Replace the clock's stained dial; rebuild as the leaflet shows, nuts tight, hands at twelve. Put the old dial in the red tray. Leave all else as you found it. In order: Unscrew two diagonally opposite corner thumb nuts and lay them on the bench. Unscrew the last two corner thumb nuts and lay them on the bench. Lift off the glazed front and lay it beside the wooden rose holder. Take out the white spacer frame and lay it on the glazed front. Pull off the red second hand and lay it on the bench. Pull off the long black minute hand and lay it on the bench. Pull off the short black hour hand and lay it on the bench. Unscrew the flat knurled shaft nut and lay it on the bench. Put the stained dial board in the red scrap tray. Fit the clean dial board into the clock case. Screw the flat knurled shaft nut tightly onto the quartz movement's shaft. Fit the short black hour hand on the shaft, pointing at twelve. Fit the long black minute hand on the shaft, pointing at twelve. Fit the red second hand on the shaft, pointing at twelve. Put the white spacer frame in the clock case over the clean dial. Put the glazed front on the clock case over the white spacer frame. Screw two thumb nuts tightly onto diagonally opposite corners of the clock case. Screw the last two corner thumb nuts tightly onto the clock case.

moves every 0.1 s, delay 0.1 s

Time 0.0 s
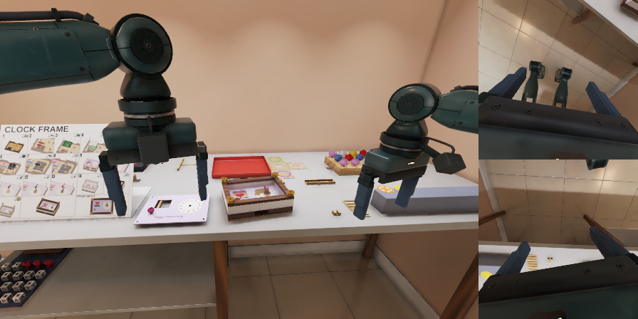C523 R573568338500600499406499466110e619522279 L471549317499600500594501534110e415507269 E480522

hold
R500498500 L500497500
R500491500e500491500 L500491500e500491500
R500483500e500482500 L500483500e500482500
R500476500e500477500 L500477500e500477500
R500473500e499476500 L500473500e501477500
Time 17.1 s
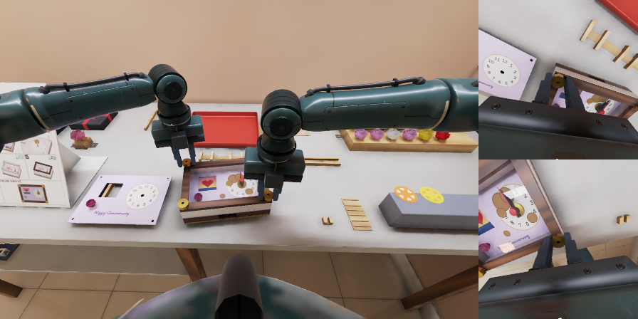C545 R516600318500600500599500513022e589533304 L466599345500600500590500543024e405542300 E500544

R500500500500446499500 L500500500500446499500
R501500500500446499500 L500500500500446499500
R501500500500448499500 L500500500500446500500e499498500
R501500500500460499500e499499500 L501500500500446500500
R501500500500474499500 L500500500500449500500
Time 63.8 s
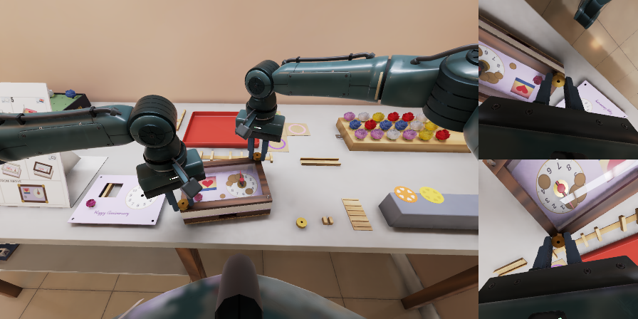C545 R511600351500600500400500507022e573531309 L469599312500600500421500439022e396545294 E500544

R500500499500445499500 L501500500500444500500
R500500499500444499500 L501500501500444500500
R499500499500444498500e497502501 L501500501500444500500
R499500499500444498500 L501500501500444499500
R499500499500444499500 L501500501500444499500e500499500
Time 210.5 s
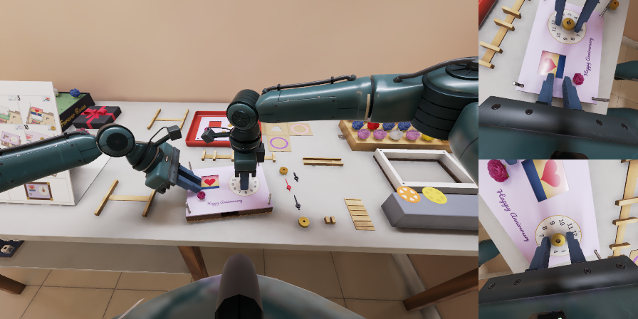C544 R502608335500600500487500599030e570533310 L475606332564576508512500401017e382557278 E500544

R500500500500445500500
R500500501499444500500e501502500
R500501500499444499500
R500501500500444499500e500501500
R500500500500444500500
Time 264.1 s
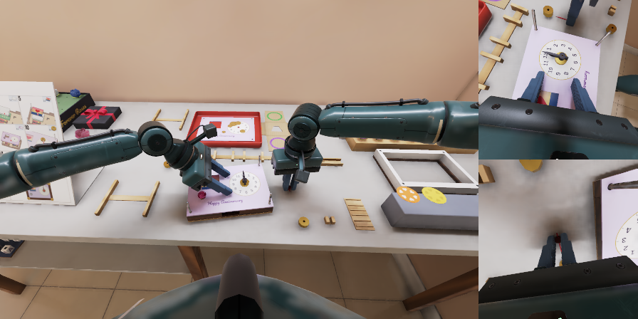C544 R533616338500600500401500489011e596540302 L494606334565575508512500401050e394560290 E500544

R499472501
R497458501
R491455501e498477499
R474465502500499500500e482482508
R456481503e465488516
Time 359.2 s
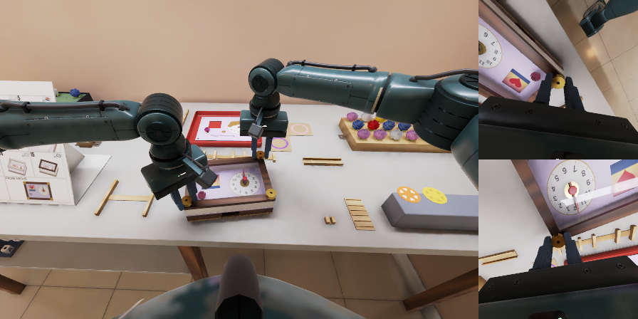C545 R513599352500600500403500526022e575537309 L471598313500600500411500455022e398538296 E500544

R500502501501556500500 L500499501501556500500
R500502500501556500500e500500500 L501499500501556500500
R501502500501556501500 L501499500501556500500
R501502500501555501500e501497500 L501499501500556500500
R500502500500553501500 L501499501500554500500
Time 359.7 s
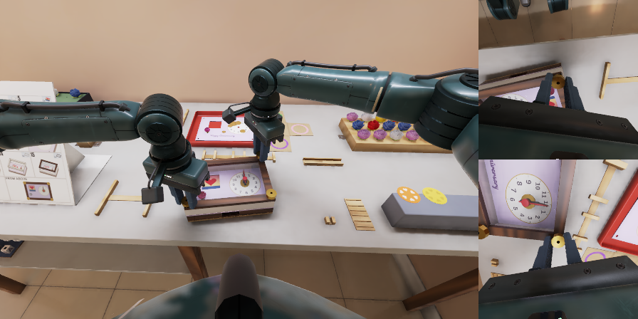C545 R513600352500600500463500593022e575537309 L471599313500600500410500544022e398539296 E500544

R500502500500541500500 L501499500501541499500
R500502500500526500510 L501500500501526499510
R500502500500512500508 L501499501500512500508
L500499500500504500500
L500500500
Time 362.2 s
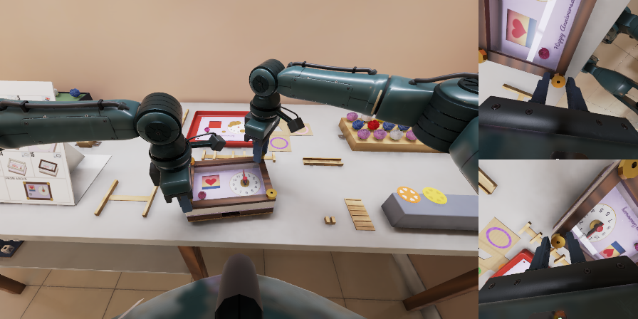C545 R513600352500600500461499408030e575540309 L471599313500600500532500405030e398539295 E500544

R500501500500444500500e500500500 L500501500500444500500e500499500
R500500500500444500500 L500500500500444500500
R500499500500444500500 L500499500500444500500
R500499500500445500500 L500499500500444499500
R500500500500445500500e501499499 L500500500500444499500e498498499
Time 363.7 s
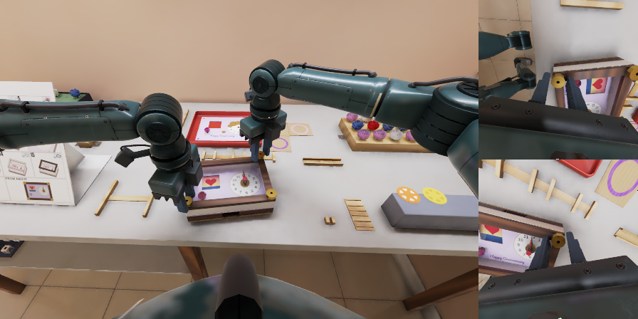C545 R513600352500600500581500559030e575540309 L471598313500600500521500598030e398539295 E500544

R500500500500500500470 L500500500500500500470
hold
hold
hold
hold
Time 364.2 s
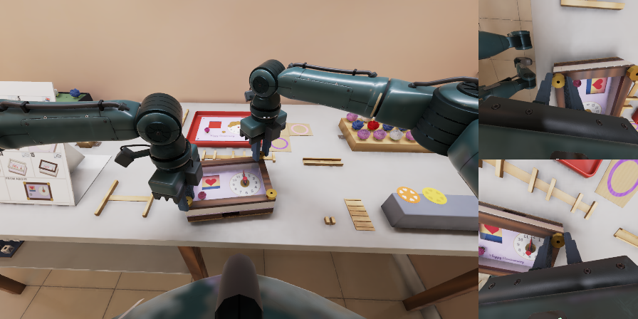C545 R513600352500600500581500559022e575540309 L471598313500600500521500598022e398539295 E500544

hold
R500500500500523500500 L500500500500523500500
R500500500500546500500e499497501 L500500500500546500500e501497500
R500500500500555500500 L500500500500555500500
R500500500500556500500 L500500500500555500500
R500500500500556500500e499498500 L500500500501556500500
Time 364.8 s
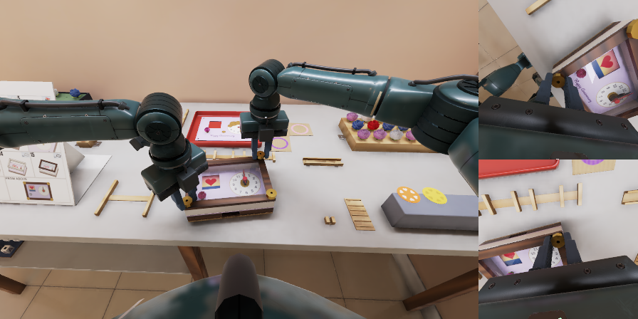C545 R513600352500600500600500500022e575540309 L471598313500600500575500566022e398538295 E500544

R500500500500556500500 L500500500501556500500
R500500500500556501500 L500500500501556500500
R500500500501556501500e502500500 L500500500500556501500e502498501
R500500500501556500500 L500500500500556501500
R500500500501556500500e500498500 L500500500501556500500
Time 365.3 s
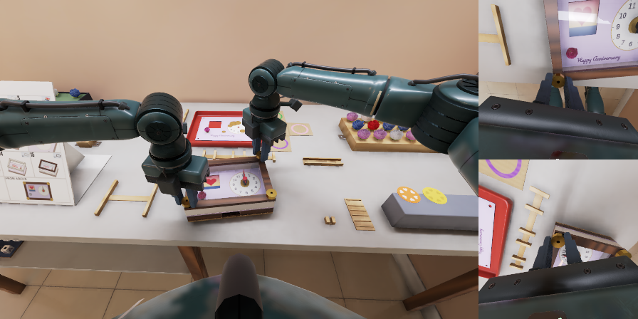C545 R513600352500600500542500409022e575539309 L471598313500600500592500460022e398538295 E500544

R500500500501556500500 L500500500501556500500
R500500500501556500500e501497499 L500500500501556500500
R500500500501556501500 L500500500501556500500
R500500500501555501500 L500500500501556500500e501497500
R500500500500555500500 L500500500501556500500
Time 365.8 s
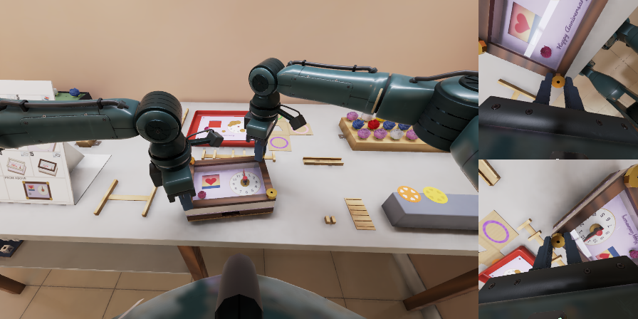C545 R513599352500600500444500417022e575538309 L471598313500600499513499401022e398538295 E500544

R500500500500556500500e499496500 L500500500501555500500
R500500500500556500500 L500500500501555500500
R500500500500556500500 L500500500501556500500
R500500500501556500500 L500500500501556500500
R500500500501556500500e500497500 L500500500501556500500e500498500
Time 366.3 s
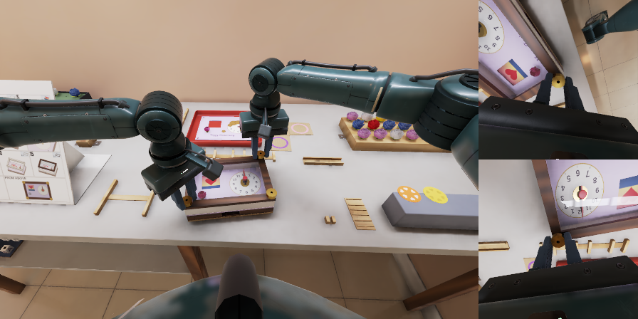C545 R513599352500600499400500495022e575538309 L471598313500600499429499430022e398538295 E500544

R499500500501556501500 L500500500501556500500
R499500500501556501500 L500500500501556500500
R499500500501556501500e500497500 L500500500501556500500
R499500500501556501500 L500500500501556500500
R499500500501556501500 L500500500501556500500e498498499
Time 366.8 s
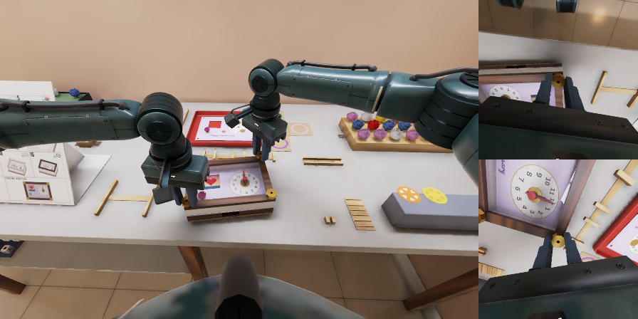C545 R513600352501600500454501589022e575537309 L471598313500600500406500535022e398539296 E500544

R499500500501553501500 L500500501500553500500
R499500500501540501500 L500500501500541500500
R499500500501526500510 L500500501500526500510
R499500500501513500508 L500500500500512500508
L500500500
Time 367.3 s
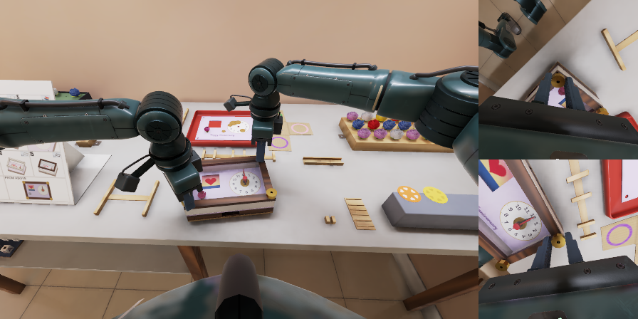C545 R513599352501600500514500599030e575537309 L471598313500600500445500583029e398538295 E500544

R501500501
L500500500500500500500
hold
hold
R500500500500477500500e500497500 L500500500500477500500
R500500500499454500500 L500500500500454500500
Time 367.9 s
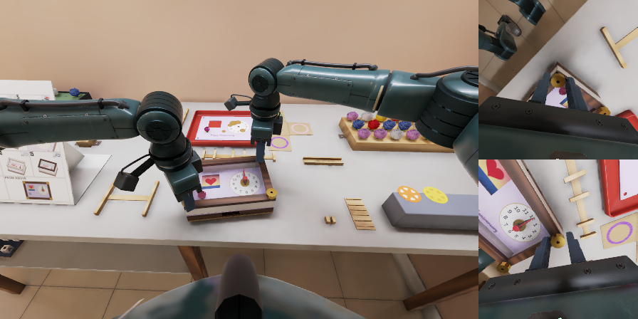C545 R513600352500600500512500599030e575536309 L471598313500600500443500582030e398538295 E500544

R500500500499445500500 L500500500500445500500
R500501500500444500500 L500501500500444500500e500499500
R500500500500444500500e500499500 L500500500500444499500
R500500500500444500500 L500499500500445500500
R500499500500444499500 L500500500500444500500
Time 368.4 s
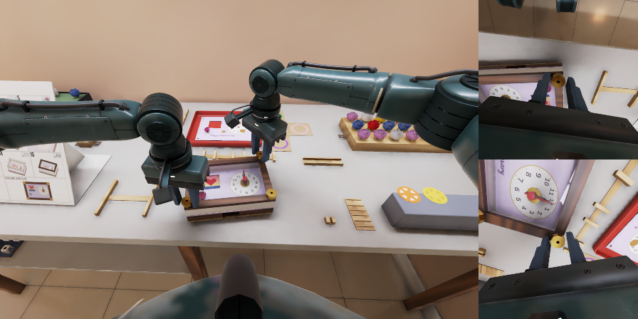C545 R513600352500600500429500571030e575537309 L471598313500600500400500505030e398538295 E500544

R501500500500445499500 L500501500500444500500e500498500
R500500500500444500500 L500500500500444500500
R500500500500444500500e500498500 L500499500500444500500
R500500500500444499500 L500500500500444500500
R499500500500444499500 L500500500500445499500e501498500
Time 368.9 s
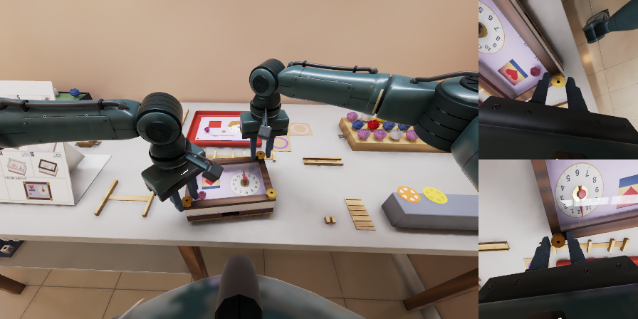C545 R513599352500600500406500466030e575537309 L471598313500600500453500412030e398538295 E500544

R499500500499444500500 L500500500500445499500
R500500500499445500500 L500500500499444500500
R501501500500445499500 L500501500499444500500
R501500500500444499500e501499500 L500500500500444500500e501499500
R500500500500444500500 L500500500500444500500
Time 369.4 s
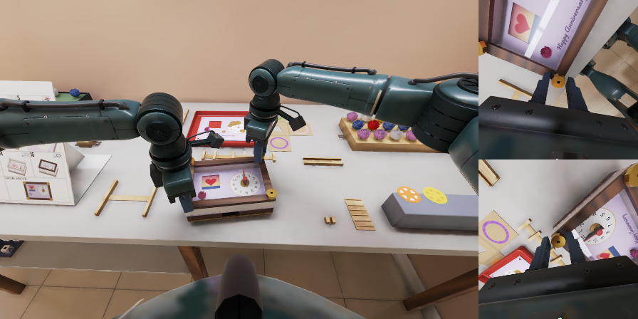C545 R513600352500600500471500404030e575539309 L471598313500600500542500409030e398539295 E500544

R499499500500444500500 L500500500500444499500
R500500500500444500500e501500499 L500500500500444499500e498499499
R500500500500444500500 L500500500500444500500
R500500500500444499500 L500500500499445500500
R500500500500444499500e498500501 L500500500499445500500
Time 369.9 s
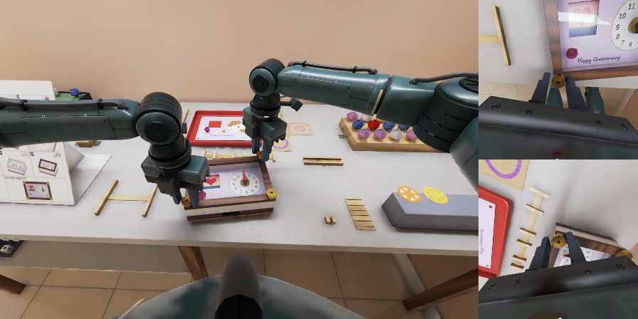C545 R513600352500600500567500426030e575539309 L471598313500600500599500490030e398538295 E500544

R500500500500445500500 L500500500500444500500
R500500500500445500500 L500500500500444500500
R500501500500444500500e501501500 L500500500500444499500e499500499
R500500500500446499500 L500500500500447499500
R500500500500459499500 L500500500500459500500
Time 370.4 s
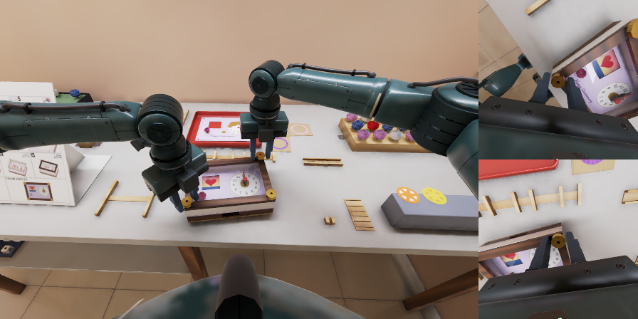C545 R513601352500600500598500520030e575540309 L471599313500600500560500580030e398539295 E500544

R500500500499474500500 L500500500500474500500
R500500500499488500500 L500499500500488500500
L500500500500496500500
hold
R500500500501500500470 L500500500500500500470
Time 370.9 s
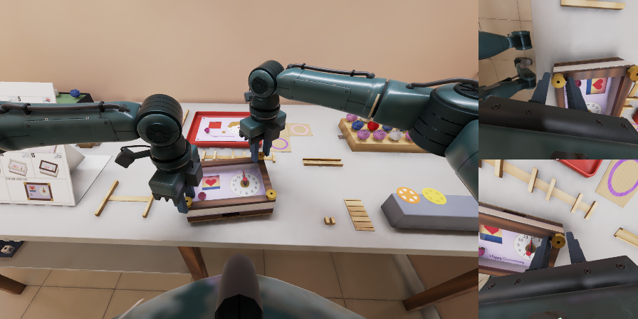C545 R513601352500600499581500559030e575541309 L471599313500600500521500598030e398539295 E500544

hold
hold
R500500500
hold
hold
R500500500500523501500e500497501 L500500500500523500500e501496500
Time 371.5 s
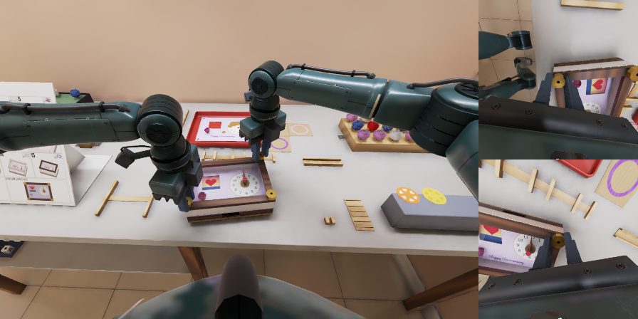C545 R513601352500600500581499559022e575541309 L471599313500600500521500598022e398539295 E500544

R500500500500546501500 L500500500500546500500
R500500500500555501500 L500500500500555500500
R500500500500556501500e500500500 L500500500501556500500
R500500500500556501500 L500500500501556500500
R500500500500556501500 L500500500501556500500
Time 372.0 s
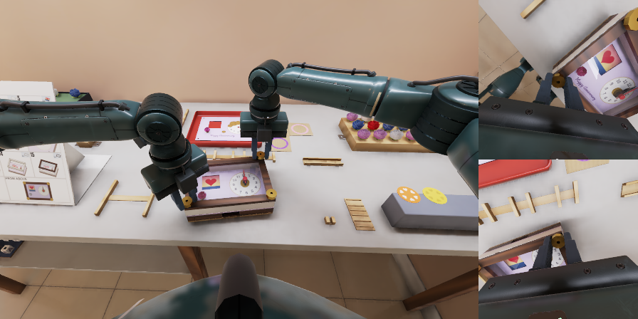C545 R513600352500600500599500490022e575540309 L471598313500600500581500558022e398538295 E500544

R500500500500556501500e501498500 L500500500500556500500e501498500
R500500500501556501500 L500500500500556500500
R500500500501556501500 L500500500501556500500
R500500500501556501500e501499500 L500500500501556500500
R500500500501556500500 L500500500501556500500
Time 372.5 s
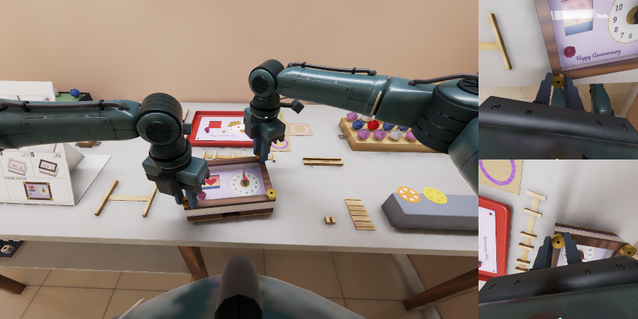C545 R513600352500600500542500409022e575540309 L471598313500600500592500460022e398539295 E500544

R500500500501556500500 L500500500501556500500
R500500500501556500500e500497500 L500500500501556501500e500498500
R500500501501555500500 L500500500501556501500
R500500501501555500500 L500500500501556500500
R500500501501556500500 L500500500501556500500
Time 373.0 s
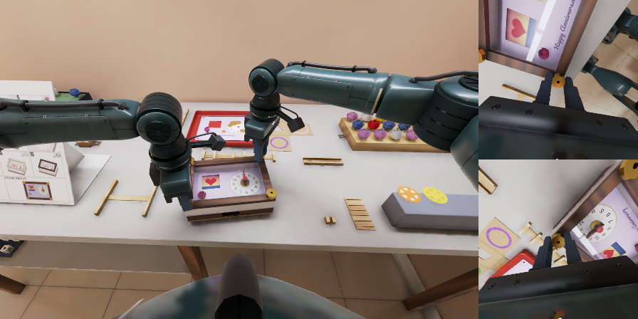C545 R513600352500600499436500423022e575538309 L471598313500600500503500400022e398538295 E500544

R500500500501556500500e501497500 L500500500501556500500e499497499
R500500501501556500500 L500500500501555500500
R500500501501556500500 L500500500501556500500
R500500501501556500500e500498500 L500500500501556500500
R500500500501556500500 L500500500501556500500
